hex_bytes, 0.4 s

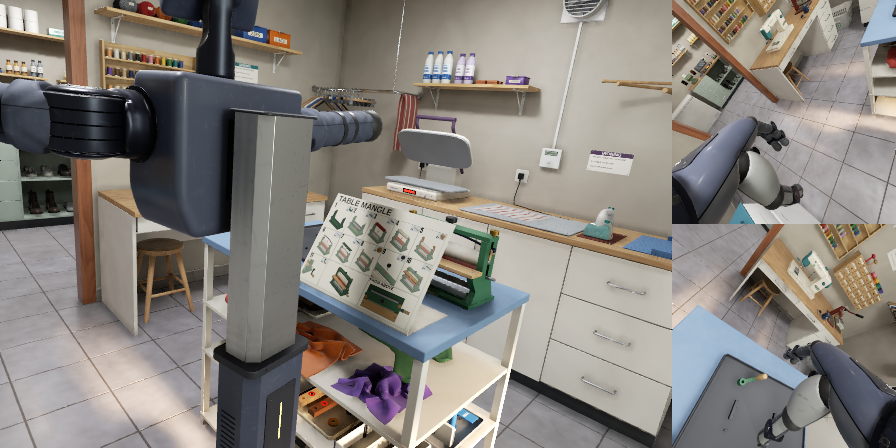R -186 227 1579, 18 98 10, -56 1 83, 96, tips 15 -12 123, 23 106 124, 6 106 125, -10 40 66, -21 39 60. L -880 159 1018, 0 100 0, 16 0 -99, 56, tips 15 -11 124, 23 -83 125, 7 -83 125, -10 -40 66, -21 -39 60. Base. Camera 499, 2 24 97, 100 -10 0

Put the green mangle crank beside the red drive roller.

64FA56C8C8433E389A000800800800800800800800800800800800800800800800800800800800800800697800800800800800800800800800800800800800800800800800800
